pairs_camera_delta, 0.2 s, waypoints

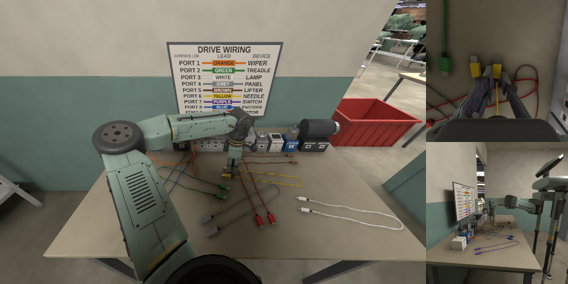R 86 112 678, -3 77 64, 17 -62 76, 15. Base. Head 0 40. Camera 544, 0 -77 -64

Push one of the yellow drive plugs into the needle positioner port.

position x=+2 y=-14 z=-12 rotation rx=+0.0 ry=+1.0 rz=-0.4 grip=-14 | base forward=+0 left=+0 turn_left=+0.0
